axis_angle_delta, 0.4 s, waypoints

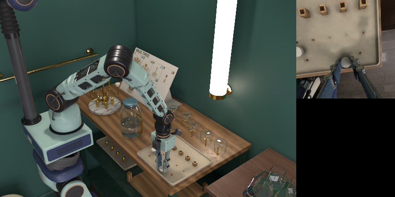R 350 -277 837, -1 1 -100, 12 -99 -1, 29. Base. Camera -392 -1197 1894, 51 70 -51, 80 -59 -2

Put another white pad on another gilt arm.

position: 0.0 0.0 0.0; gripper: 2.0
